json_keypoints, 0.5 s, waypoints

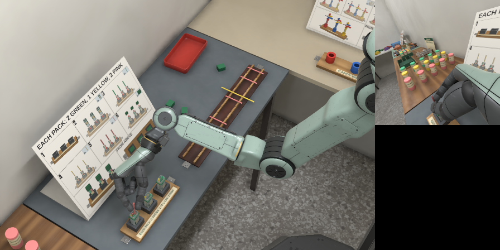R 594 287 111, -45 62 -64, 83 55 -5, 0, tips 19 47 148, 22 67 149, 8 53 82, -13 49 73. Base. Camera 132 928 1449, 26 -57 -78, -90 -43 1
{"arm": {"points": [647.6, 212.3, 187.8, 585.4, 281.2, 111.1, 602.1, 292.2, 110.1], "thumb": [18.6, 46.7, 148.0], "index": [21.9, 66.6, 149.4], "middle": [8.0, 52.9, 82.4], "ring": [-13.3, 49.4, 73.4]}, "base": [0.0, 0.0, 0.000]}

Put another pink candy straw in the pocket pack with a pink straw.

{"arm": {"points": [647.5, 212.4, 175.0, 584.3, 280.7, 98.5, 602.2, 292.5, 97.2], "thumb": [18.6, 45.6, 148.1], "index": [21.8, 68.0, 149.7], "middle": [7.9, 52.9, 82.3], "ring": [-13.2, 49.0, 74.0]}}
